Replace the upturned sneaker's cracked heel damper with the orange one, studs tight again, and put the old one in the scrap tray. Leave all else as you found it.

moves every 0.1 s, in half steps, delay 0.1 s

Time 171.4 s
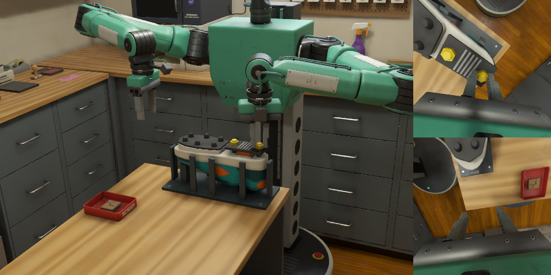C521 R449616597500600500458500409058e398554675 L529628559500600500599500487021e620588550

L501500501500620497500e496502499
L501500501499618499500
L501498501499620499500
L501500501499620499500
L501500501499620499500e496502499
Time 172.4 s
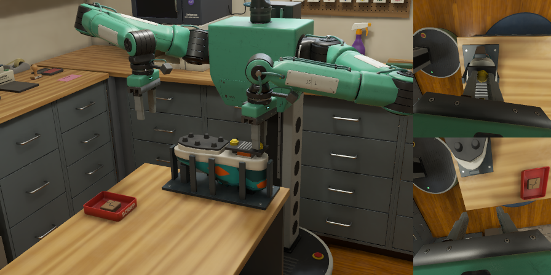C521 R449616597500600500458500409058e398553675 L528628559500600501432500427021e620589549

L501500501497620500500
L501500501497618500500
L500500500497618500500e496502499
Re501502496 L500500500499620499500
L500500500497620500500
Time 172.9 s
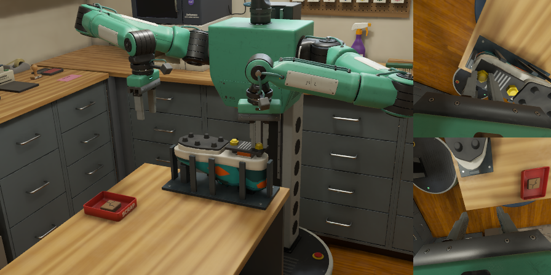C521 R449616597500600500458500409058e398554676 L529629559500600501404500526021e619591549

L500500500497618500500
L500500500499620499500
L500500500499588499500
L500500500499542499500
hold
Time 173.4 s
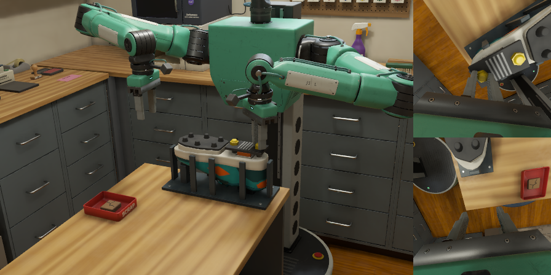C521 R449616597500600500458500409058e398553675 L529629559500600500464500593021e619591549

hold
L501498501500500500500
hold
hold
hold
L501498501500500500500
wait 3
L501498501500500500511
hold
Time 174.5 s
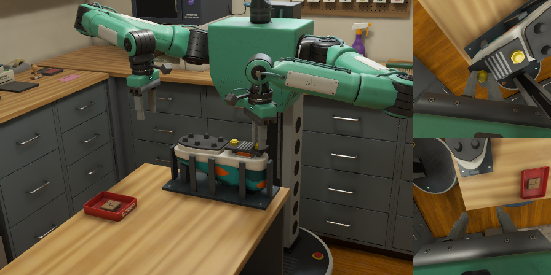C521 R448616597500600500458500409058e398553675 L529629559500600500466500594021e619591549

L500498503500498500500
L500498503500464500500
L500498503499418501500
L500498500499390501500
L501498501500382500500e496498499
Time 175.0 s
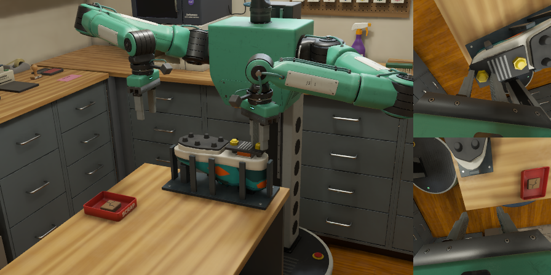C521 R449616597500600500458500409058e398553675 L529628559500600500441500581032e619591549

L500500503500382500500
L500498503501382501500
L500498503501380501500e503496500
L501498501500380500500
L501498501500380500500
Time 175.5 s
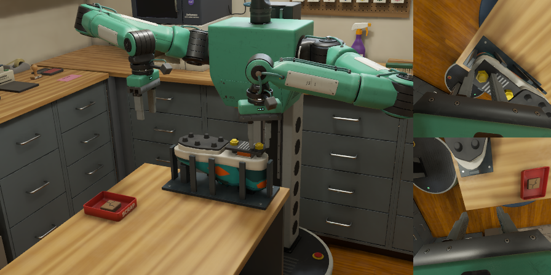C521 R448616597500600500458500409058e398553675 L529629559500600500401500486032e620591549

L500500503500382500500
L500498503499380501500e496496499
L500498503499382501500
L501498501501380501500
L501496501501380501500
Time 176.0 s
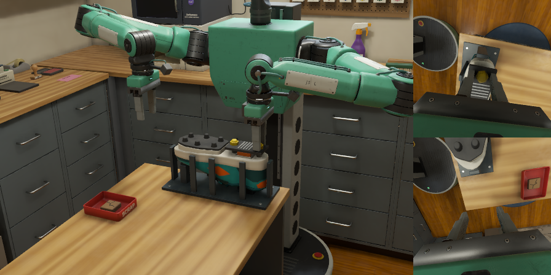C521 R448616597500600500458500409058e398554676 L529629559500600499467500406032e619590549

L501498501501380501500e497494500
L500498503499380501500
L500498503499380501500
L500500503501382501500
L501498501501382501500e503496500
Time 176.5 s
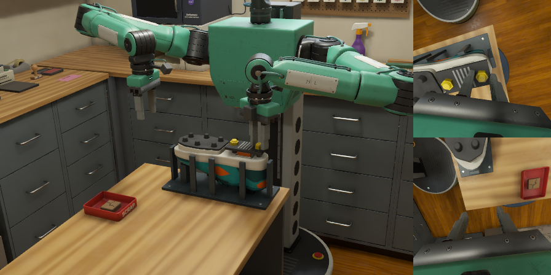C521 R449616597500600500458500409058e398553675 L529628559500600499569500427032e620589549

L501498501501382501500
L500498503500382500500
L500500503500382500500
L500498503499380501500e499494499
L501498501500382503500
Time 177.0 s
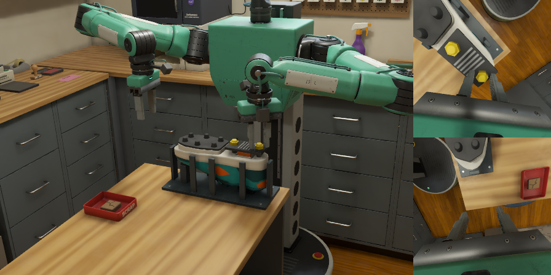C521 R449616597500600500458500409058e398553675 L528629559500600500596500527032e619589549

L501496501501416501500
L501498501500462500500
L500500503
hold
L500498503500500500468
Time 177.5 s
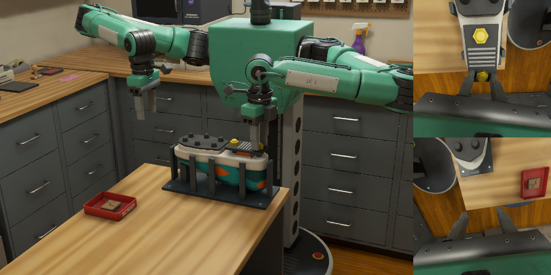C521 R449616597500600500458500409058e398554676 L529629559500600500564500577032e620588549

hold
hold
hold
L501498501500502500500
L501498501500536500500
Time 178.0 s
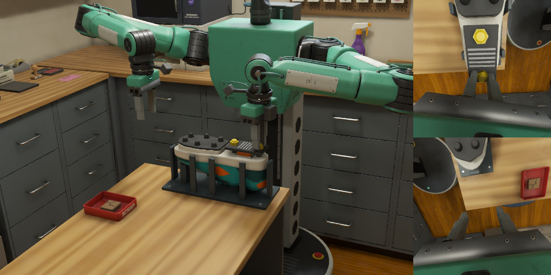C521 R449616597500600500458500409058e398554676 L529629559500600500564500577021e620588549

L501498501500582500500
L501498501500610500500
L501498501499616499500e496500499
L501498501499618499500
L501498501499620499500
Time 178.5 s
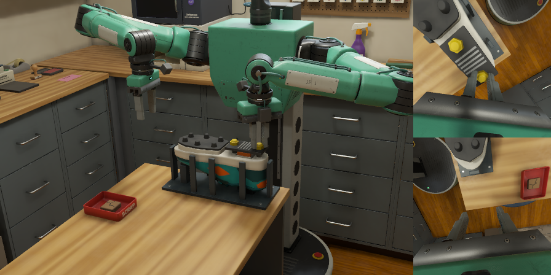C521 R449616597500600500458500409058e398554676 L528629559500600500599500517021e620589549

L501498501499620499500
L501498501499620499500
L501498501499620499500e493498499
L501498501499620499500
L501496501499620499500
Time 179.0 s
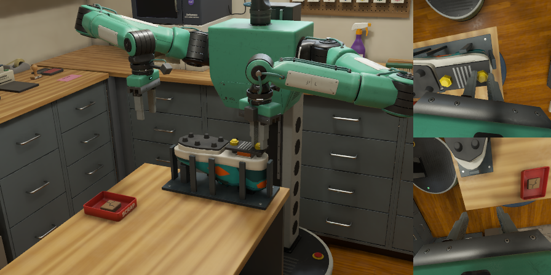C521 R448616597500600500458500409058e398554676 L528629559500600500561501420021e620590549

L501496501499618499500
L501498501499620499500e496500499
L501498501497620497500
L501496501496620499500
L501496501499618499500
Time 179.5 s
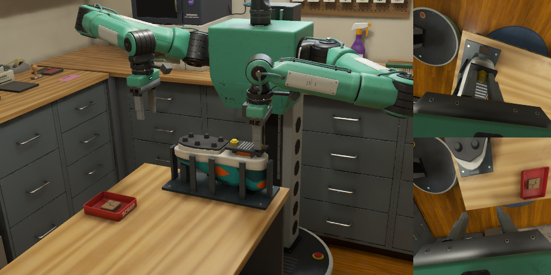C521 R449616597500600500458500409058e398554676 L529629559500600501457501410021e619591549

L501498501499618499500e497500500
L501498501499620499500
L501496501497606500500
L501498501500590500500
L501496501500570500500
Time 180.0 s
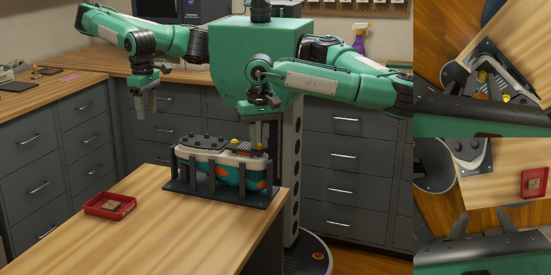C521 R449616597500600500458500409058e398553675 L529629559500600500400500493021e619592549

L501496501500554500500
L500496503499538501500
L500496503499524501500
L500496503500514500500
hold
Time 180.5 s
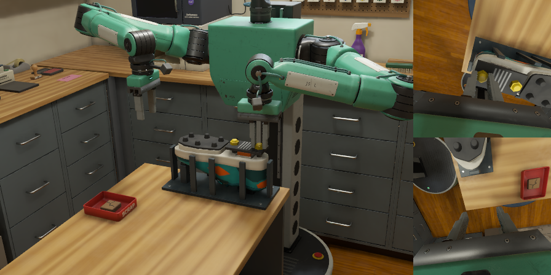C521 R449616597500600500458500409058e398553675 L529629559500600500407500536021e619592549

hold
hold
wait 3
L500496503500502500529
hold
hold
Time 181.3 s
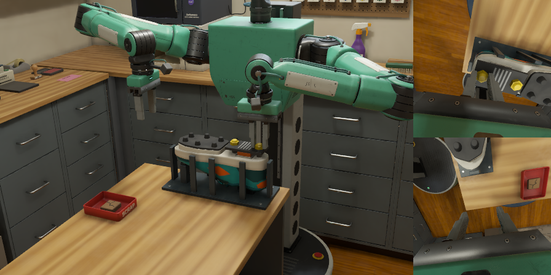C521 R449616597500600500458500409058e398553675 L529628559500600500407500538033e619592549

hold
L500492503
L500476503
L506456500e504460498
Re501502496 L521432492e517442505
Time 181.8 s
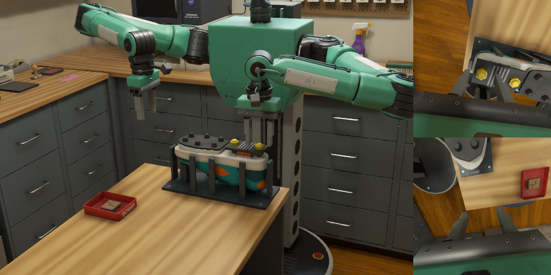C521 R449616597500600500458500409058e398553675 L528625559500600500408500538050e618591549

L541420480e538436512
L567438466e565448523
L589466453
L597480447
L595484447
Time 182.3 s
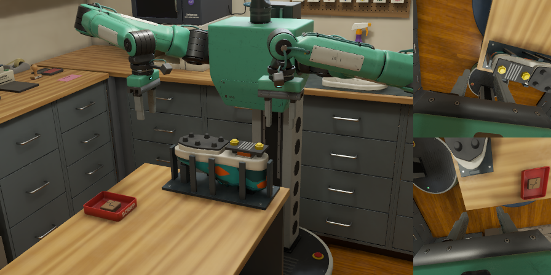C521 R449616597500600500458500409058e398553675 L544611550500600500408500538050e632579554

L584486454
L570488463
L549492474
L528494487499500499500
L511496496
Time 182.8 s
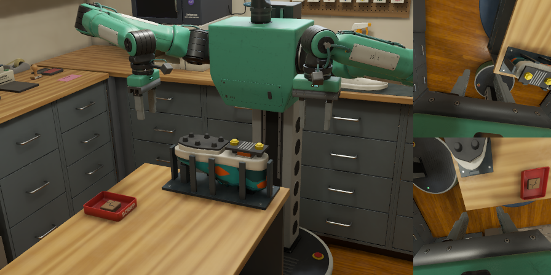C521 R449616597500600500458500409058e398553675 L562608540500600501408499538050e648581562

hold
L500498503
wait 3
L497500503
hold
hold
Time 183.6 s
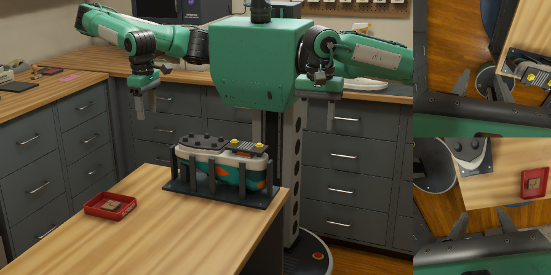C521 R449616597500600500458500409058e398553675 L563609539500600500408500538050e649581562

hold
hold
hold
hold
hold
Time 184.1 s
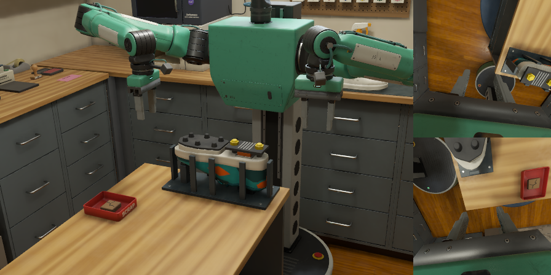C521 R449616597500600500458500409058e398553675 L563609539500600500408500538050e649581562

hold
hold
hold
hold
hold
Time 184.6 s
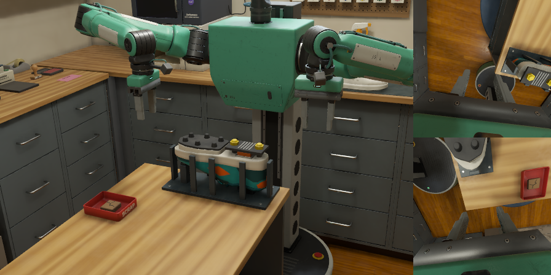C521 R449616597500600500458500409058e398553675 L563609539500600500408500538050e649581562

done
